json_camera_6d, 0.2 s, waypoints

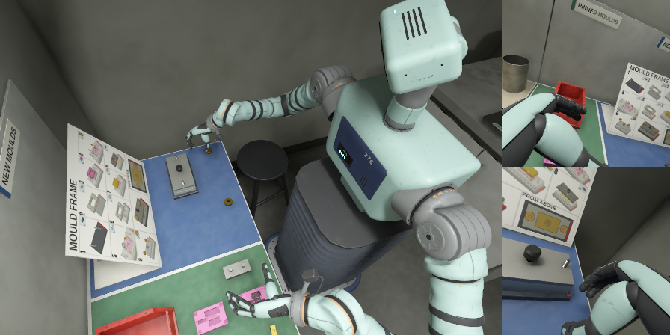R -198 -75 1038, -16 73 67, -95 -29 9, 43, tips 13 11 105, 20 66 106, 5 67 105. L -7 256 622, -51 -36 78, 79 -55 26, 81, tips 13 10 103, 18 -89 104, 3 -89 105. Base. Camera 1682, 4 -59 -81
{"right": {"position": [-0.198, -0.075, 1.038], "rotation": [-0.257, 0.620, -0.741, -0.953, -0.289, 0.089], "gripper": 0.043, "thumb": [0.013, 0.011, 0.105], "index": [0.020, 0.066, 0.106], "middle": [0.005, 0.067, 0.105]}, "left": {"position": [-0.007, 0.256, 0.622], "rotation": [-0.341, -0.751, -0.565, 0.792, -0.554, 0.258], "gripper": 0.081, "thumb": [0.013, 0.010, 0.103], "index": [0.018, -0.089, 0.104], "middle": [0.003, -0.089, 0.105]}, "base": [0.000, 0.000, 0.000]}

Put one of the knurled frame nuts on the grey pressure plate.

{"right": {"position": [-0.172, -0.097, 1.075], "rotation": [0.065, 0.800, -0.596, -0.997, 0.027, -0.072], "gripper": 0.038, "thumb": [0.013, 0.016, 0.104], "index": [0.020, 0.064, 0.105], "middle": [0.005, 0.064, 0.105]}, "left": {"position": [-0.007, 0.257, 0.622], "rotation": [-0.341, -0.751, -0.565, 0.792, -0.554, 0.258], "gripper": 0.081, "thumb": [0.013, 0.010, 0.103], "index": [0.018, -0.089, 0.104], "middle": [0.003, -0.089, 0.105]}, "base": [0.000, 0.000, 0.000]}
